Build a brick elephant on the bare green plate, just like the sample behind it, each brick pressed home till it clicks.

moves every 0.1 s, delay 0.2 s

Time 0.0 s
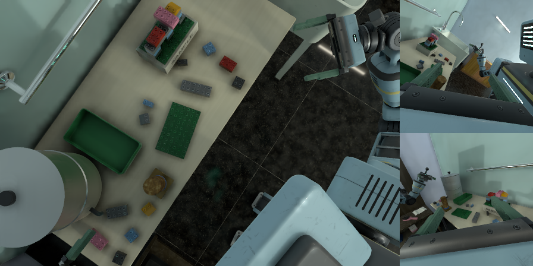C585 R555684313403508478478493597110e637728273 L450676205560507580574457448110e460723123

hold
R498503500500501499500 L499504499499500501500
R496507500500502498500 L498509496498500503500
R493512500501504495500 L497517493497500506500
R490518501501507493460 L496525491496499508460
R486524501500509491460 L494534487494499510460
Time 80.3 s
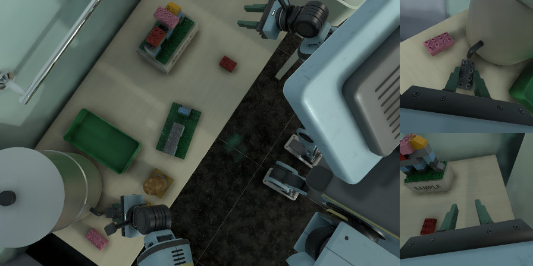C585 R529736360426559531538499592041e615753306 L433748212435576496494500600031e503676151

L503462502500503500500
L505457507500506500500
L509454515500511500500
L512453522500515500500
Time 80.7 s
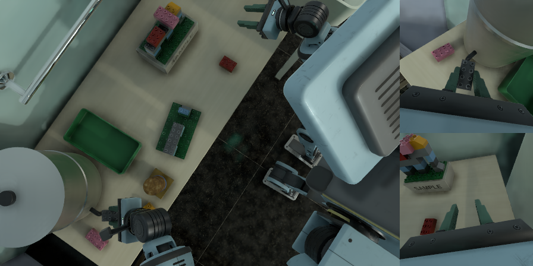C585 R529736360426559531538499592041e615753306 L435730214435576501501500600031e506674147

L515453526500518500500
L516456527500520500500
L516464526500520500500
L516472526500519500500
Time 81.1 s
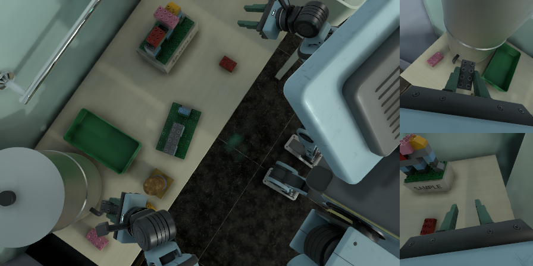C585 R529736360426559531538499592041e615753306 L441711225438576518528500596031e509671145

L516482527500519500500
Re500501500 L516490526500520500500e498494502
L516496526500520500500
L517498526500519500500
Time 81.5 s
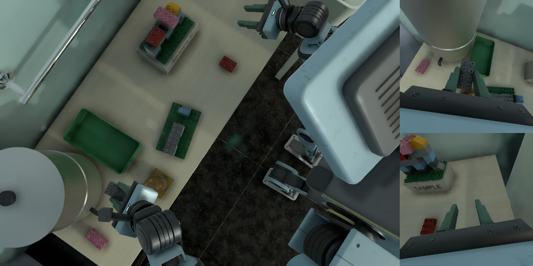C585 R529736360426559531538499592041e615753306 L447704235444576533551500586031e508669145

L517501526500519499500
L517501525500520500500
L517502525500520500500
L518503525501519500500
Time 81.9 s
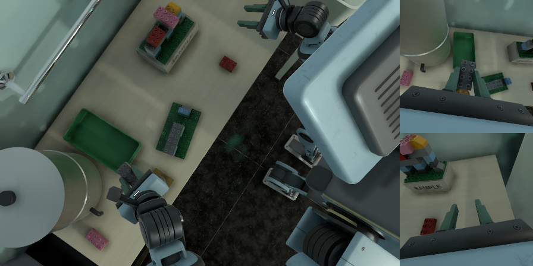C585 R529736360426559531538499592041e615753306 L455704246456576547574501568031e506668148

L518506525501519500500
L518510525500520500500
L518513525500520499500
L518516525500519499500e489498513
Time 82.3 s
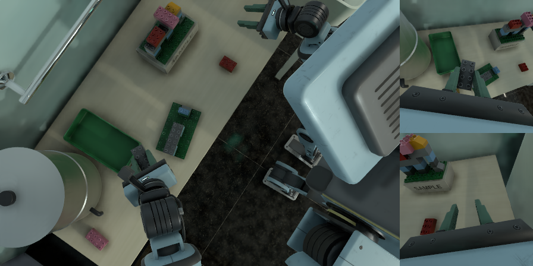C585 R529736360426559531538499592041e615753306 L462707257471576558590500544031e503668151

L518518523500519500500e488498515
L519518523500520501500
L518518523500519500500
L518518524500519500500
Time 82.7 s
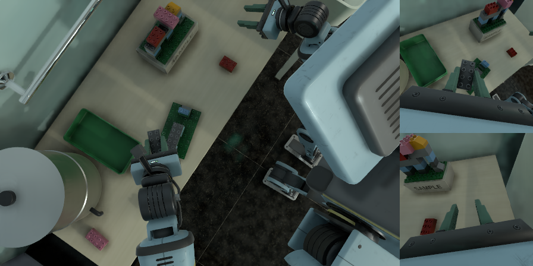C585 R529736360426559531538499592041e615753306 L470714267490576564599500516031e498668158

L518519523500519500500
L518519522500519500500
L516519520500517500500
L514519517500515500500
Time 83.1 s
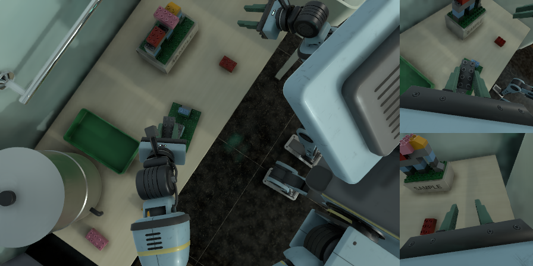C585 R529736360426559531538499592041e615753306 L478722277508576564599500487031e492671168

L511516513500512500500
L508514510500509500500
L505510507500506500500
L503508504500503500500
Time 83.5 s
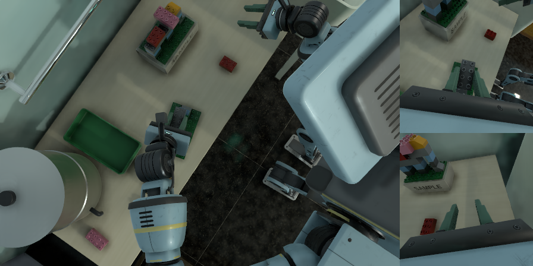C585 R529736360426559531538499592041e615753306 L483729283520576561595500469031e489675175

L502504501
L501503500e500499500
Le500498500
hold
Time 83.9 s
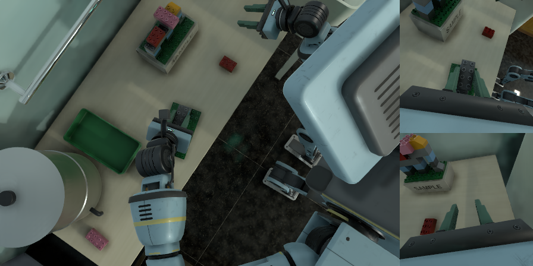C585 R529736360426559531538499592041e615753306 L484732284522576561594500466031e489675177

L500500500500501500500
hold
hold
hold
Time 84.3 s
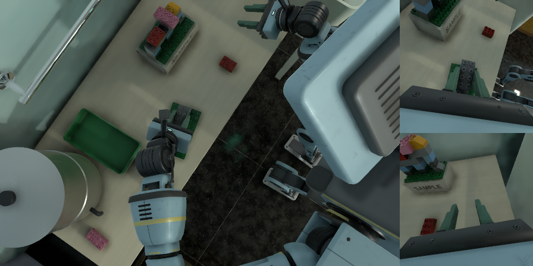C585 R529736360426559531538499592041e615753306 L484732284522576561594500466031e489675177

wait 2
L499502499499498500500
L498503499499497500500
L498503499
L499503499
L500504500
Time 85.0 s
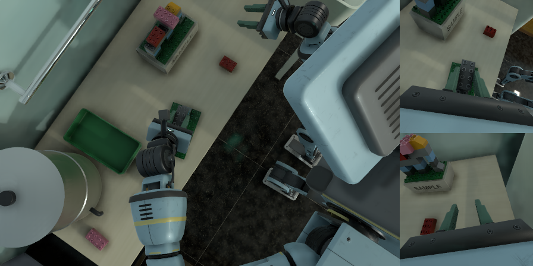C585 R529736360426559531538499592041e615753306 L483733284521577561595499468031e489675177

L500504500
L500505500499500501500
L500507499
L500510499
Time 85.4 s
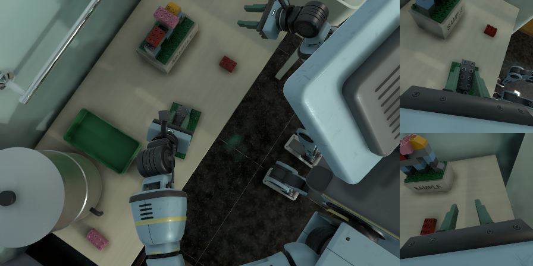C585 R529736360426559531538499592041e615753306 L483734284520577561595500468031e489676177

L500513499498500500500
hold
L500513499496500501500
hold
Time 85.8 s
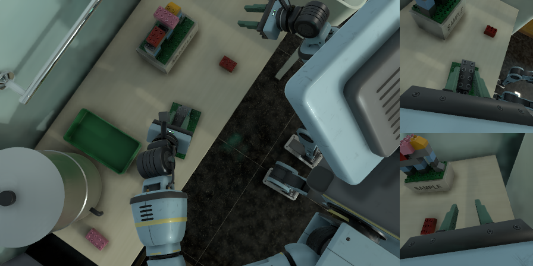C585 R529736360425559531538499592041e615753306 L483734284521576562595500468031e489676176

hold
L500512499
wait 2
L500506500498500501500
L500500500
L501498500
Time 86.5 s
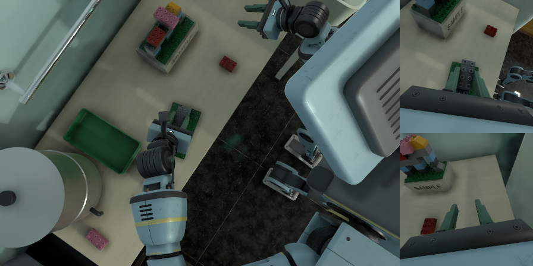C585 R529736360426559531538499592041e615753306 L483734284521576561595500468031e489676176

L501497500499501500500
L501499500
L500503500
L500506499
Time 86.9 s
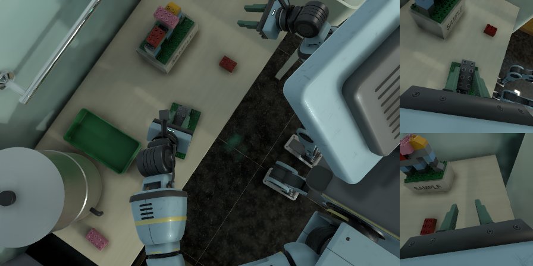C585 R529736360426559531538499592041e615753306 L484734284521577560595499467031e489676177

L500507499
L500510499499500500500
L500512498498500500500
L500513498
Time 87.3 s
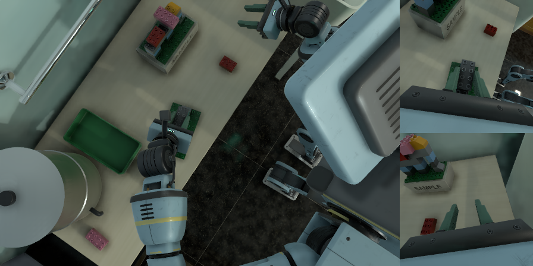C585 R529736360425559531538499592041e615753306 L484734284520577560595501467031e489676177

Le499501503
hold
hold
hold
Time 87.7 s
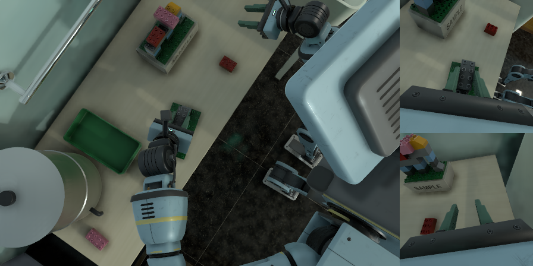C585 R529736360426559531538499592041e615753306 L484734284520577560594501467031e489676177

hold
hold
hold
hold
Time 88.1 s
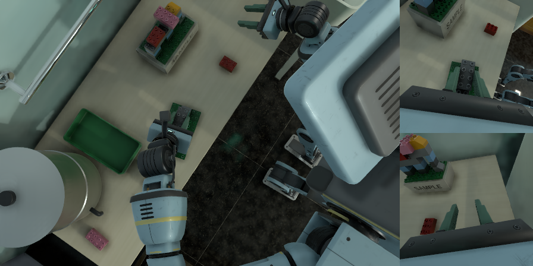C585 R529736360426559531538499592041e615753306 L483735284521577561594500467031e489676177

L500511499
L500513498
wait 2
L500507499
L500501499498500500510
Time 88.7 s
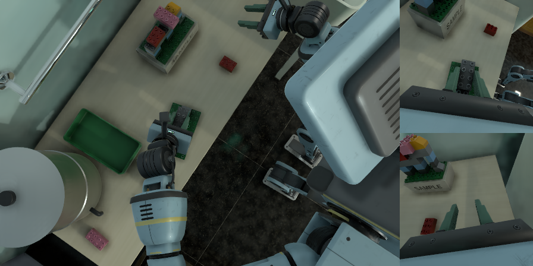C585 R529736360425559531538499592041e615753306 L483735284521576561594500467031e489677177

L500500500499500500509
hold
hold
L499499500
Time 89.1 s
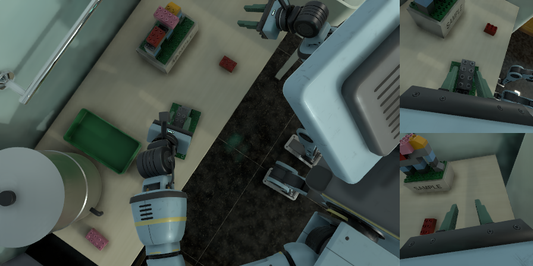C585 R529736360426559531538499592041e615753306 L483735284521576561595500467040e489676177

L499494499
L501488500
L504482505
L509480511500501500522
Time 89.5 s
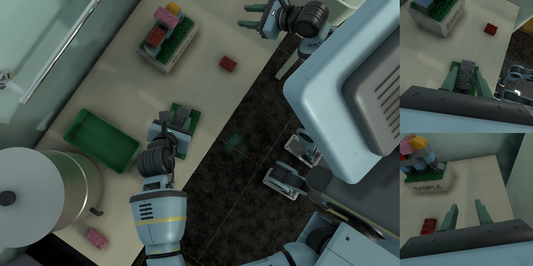C585 R529736360426559531538499592041e615753306 L483733284521577561595500467040e489675176

L518485522502504499500e495492516
L525494532503505499500
L530503538503506499500
L532511540503506498500
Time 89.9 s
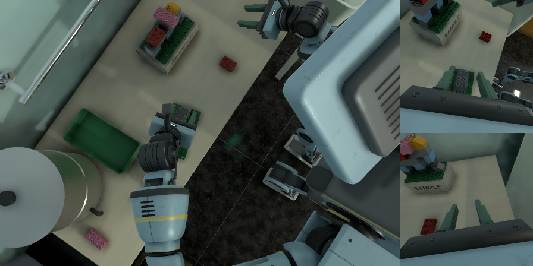C585 R529736360426559531538499592041e615753306 L489727290524576561593500464062e487673183

L532515540503506498500
L533517540503506498500e497510541
L531518539503506499500
L530518537503505499500
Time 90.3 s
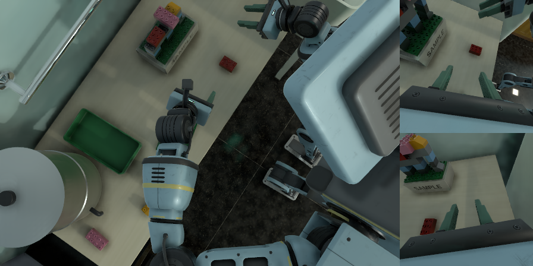C585 R529736360426559531538499592041e615753306 L502731308531572562590499456062e484677200

L528518533503505499500
L524517529502504499500
L518514523502503499500
L513511517502502499500
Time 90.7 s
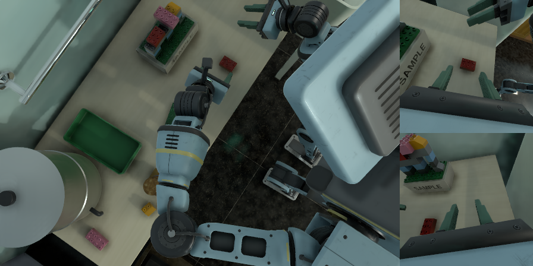C585 R529736360426559531538499592041e615753306 L515739323537569562586500449062e486684216

L508509510
L505507506500501500500
L502504502
L501502501
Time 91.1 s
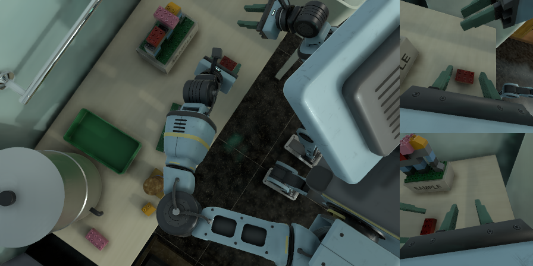C585 R529736360426559531538499592041e615753306 L520744330540568562584500446062e487687222

L500501500
hold
hold
hold
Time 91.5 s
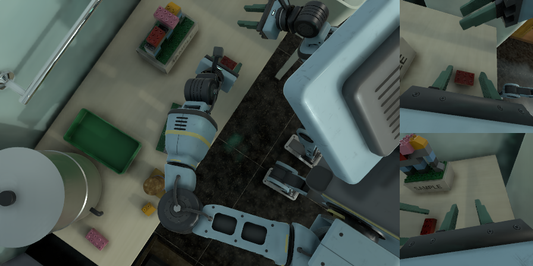C585 R529736360426559531538499592041e615753306 L520745330540568561584500446062e488688222

hold
L500503500
L500507500500500499500
L501512500
L500513500
L500511500
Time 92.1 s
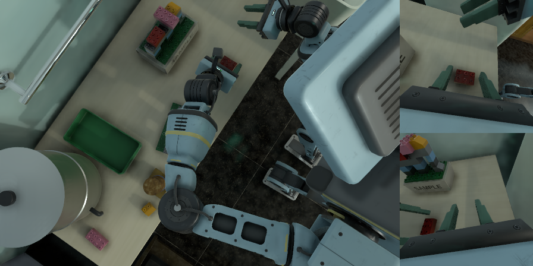C585 R529736360426559531538499592041e615753306 L520747330540568561584499446062e488690222

L500507500
hold
hold
L500500500501500500460
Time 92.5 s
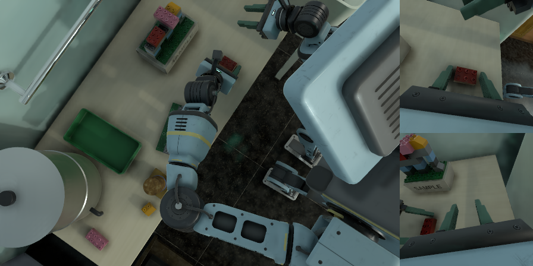C585 R529736360426559531538499592041e615753306 L520751330540568561584499446062e489692222

L500500500500500500460
L500500500500500500460
L500500500500500500490
L500499500500500500490
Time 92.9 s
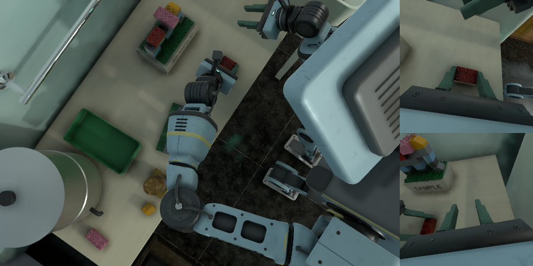C585 R529736360426559531538499592041e615753306 L520751330540567562584499446046e489692222

L500494500500500500490
L500487500e497489499
L498479498500499500500e495482497
L497474495500496500500
L492475490500491500500
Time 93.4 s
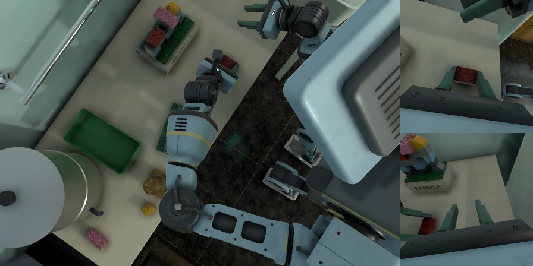C585 R529736360426559531538499592041e615753306 L520747330540567562584499446046e487688222

L487479484500486500500
L484482480500482500500
L483483479500481500500
L483485479500481499500
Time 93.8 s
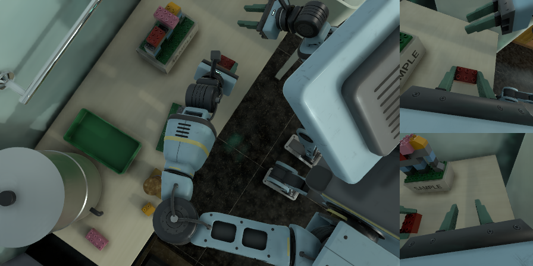C585 R529736360426559531538499592041e615753306 L516737325530567568592500460046e485675214

L482487478499480499500
L482487477499479500500
L482486478500480500500
L481486478501480500500
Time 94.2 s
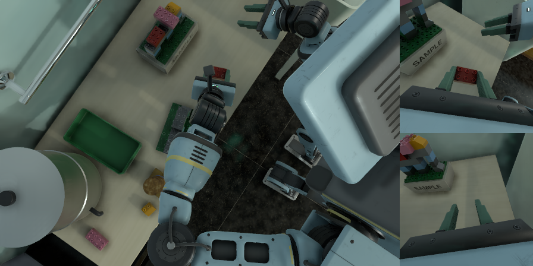C585 R529736360426559531538499592041e615753306 L509731315509568573599499488046e484673202

L481487477500480500500
L482488477500480500500e502501480
L483489477500480500500e502499483
L483491477500480500500e502500485
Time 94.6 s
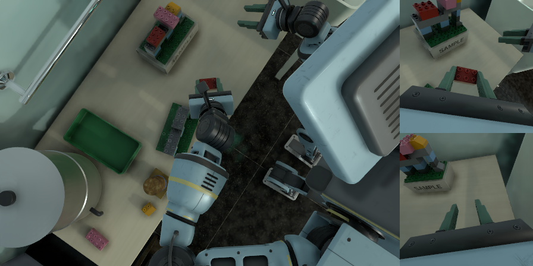C585 R529736360426559531538499592041e615753306 L500724304485568572598499521046e485675191

L482493476500480500500e502500486
L482496476500481500500e503501490
L483498475500481500500e503502492
L483500475500480500500e502502493
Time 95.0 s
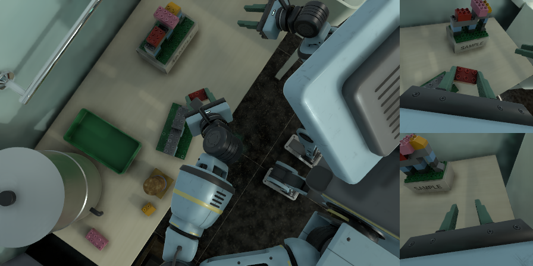C585 R529736360426559531538499592041e615753306 L493721294465567565587499549046e486675185

L483501475500480500500
L483502475500480500500
L484503474499480500500
L484504474499481500500
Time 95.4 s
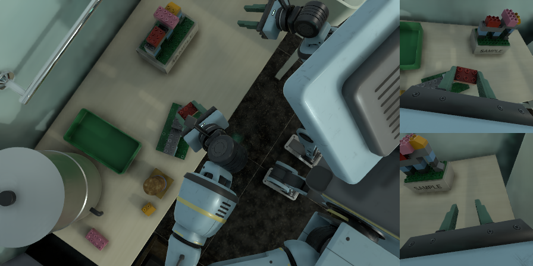C585 R529736360426559531538499592041e615753306 L486721284449567554572499569046e487677182

L484506475500481500500e501502497
L485510477500482500500e501504500
L487512480500485500500e501505499
L491516485500488500500
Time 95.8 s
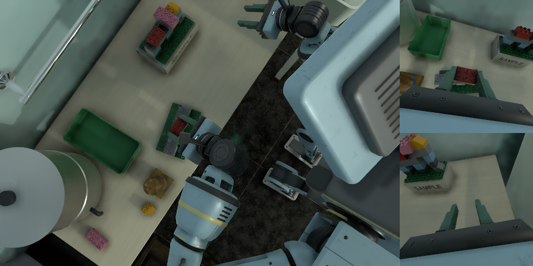C585 R529736360426559531538499592041e615753306 L479723273436567537549499587046e488678181

L493517489500491500500
L496515493500495500500
L498510496500498500500
L500505499
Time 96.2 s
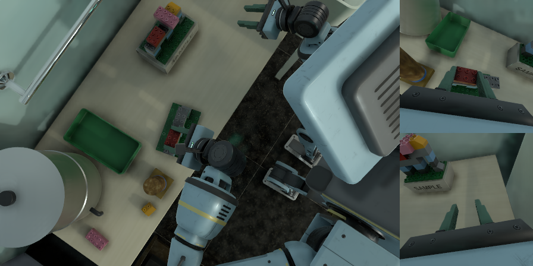C585 R529736360426559531538499592041e615753306 L476730267431567526534499594046e488682180

L500502500
L500501500
hold
hold
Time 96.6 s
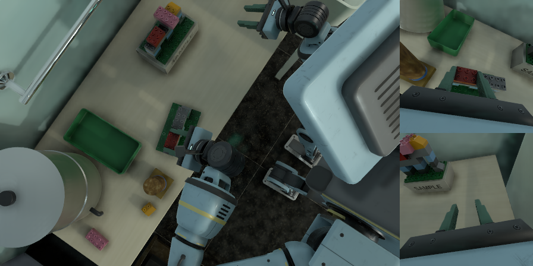C585 R529736360426559531538499592041e615753306 L475732266431567526534499594046e488682180

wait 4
L500503500499499500500
L500505500
L500505500
L500504500
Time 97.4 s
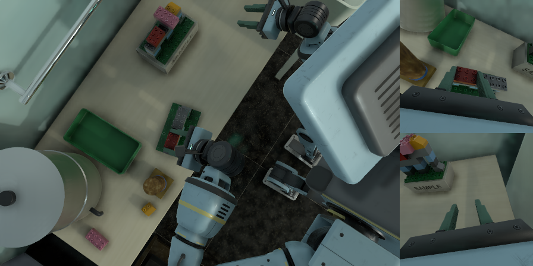C585 R529736360426559531538499592041e615753306 L475733266430568524533500594046e488683181

L500505500499500499500
L500506500
L501508499
L501510499499500498500
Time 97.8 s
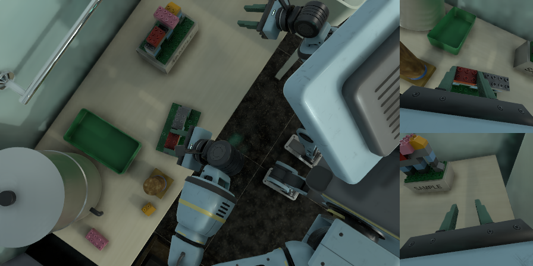C585 R529736360426559531538499592041e615753306 L475734266431568524533500594046e488684181

L501512499
L501513499
hold
hold
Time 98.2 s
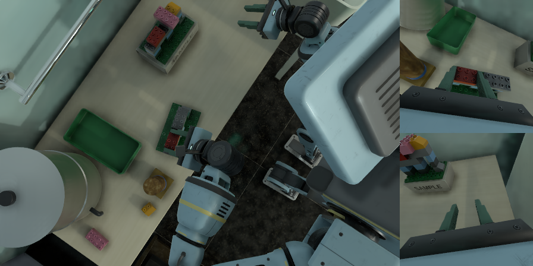C585 R529736360425559531538499592041e615753306 L475735266430567524533500594047e488684181

L501513499
hold
L501512499
L501507499499500497500e499496500
L500501500499500498510e499496501
L500500500499500499509e499497500
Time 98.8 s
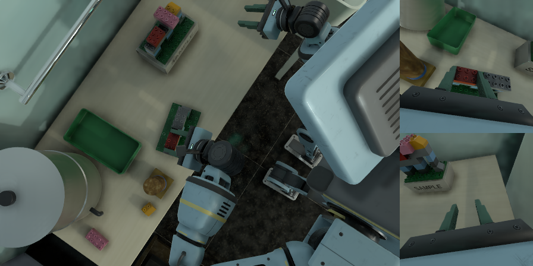C585 R529736360426559531538499592041e615753306 L475735266430567524533500595047e488684181

Le500499500
hold
L501499500
L500494500
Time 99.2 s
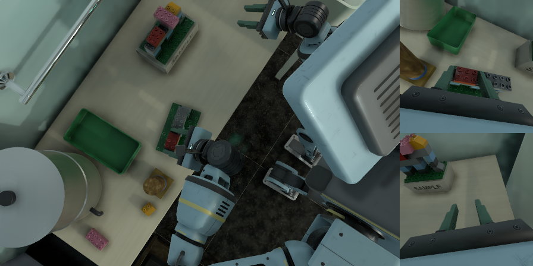C585 R529736360426559531538499592041e615753306 L475735266430568524533501594056e488683182

L500487500
L498480498
L496475494500501500490
L490469487500502500500
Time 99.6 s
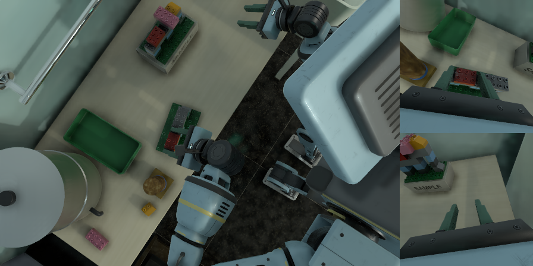C585 R529736360426559531538499592041e615753306 L475731266431568524533501594056e488681181

L485465481500503500500
L481463476500503500500e515480462
Re499501500 L478464473500504500500e519481459
L475471469500505500500
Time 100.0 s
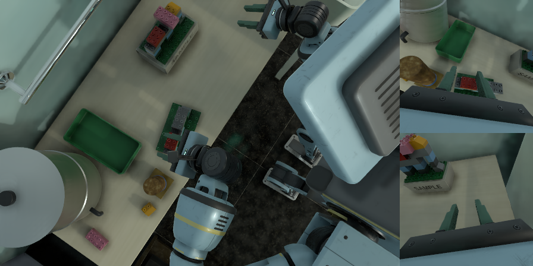C585 R529736360426559531538499592041e615752306 L471718260431568526536501593046e492674168

L472481464500505500500
L469489461500505500500
L468496460500505500500
L468502460500506500500
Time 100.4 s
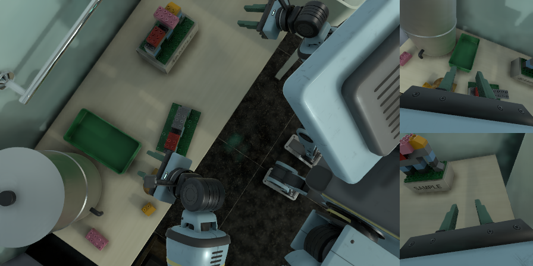C585 R529736360426559531538499592041e615753306 L459706246433568531542500591046e504671150

L469508461500506500500
L470516463500505500500
L472524465500505500500
L474529467500505500500
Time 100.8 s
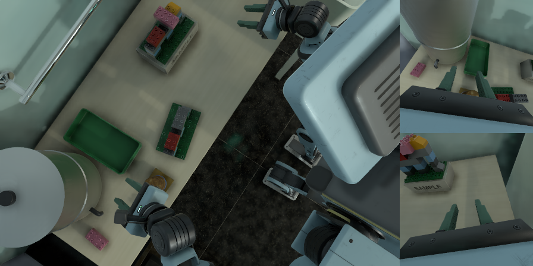C585 R529736360426559531538499592041e615753306 L446708228436568536550500587046e516673138

L474530467500504500500
L474532467500504500500
L475532469500505500500
L475532469499505500500
